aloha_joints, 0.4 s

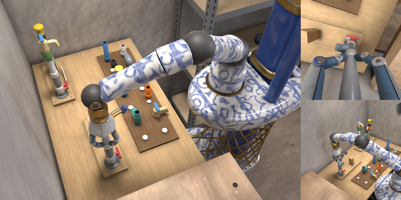R joints -30 49 -38 75 30 67 -85, 606 81 180, -2 0 -100, 27 96 -1, 19, tips 0 -19 145, 15 9 145, -14 9 145. Torso joints 553. Base. Camera 681 648 1091, -25 -58 -78, -91 40 0
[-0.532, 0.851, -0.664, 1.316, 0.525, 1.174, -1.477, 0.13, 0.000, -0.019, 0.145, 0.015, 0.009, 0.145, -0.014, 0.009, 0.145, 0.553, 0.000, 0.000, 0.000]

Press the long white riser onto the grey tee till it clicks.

[-0.522, 0.883, -0.646, 1.321, 0.536, 1.142, -1.481, 0.03, 0.000, 0.002, 0.134, -0.010, -0.006, 0.128, 0.010, -0.006, 0.128, 0.552, 0.000, 0.000, 0.000]
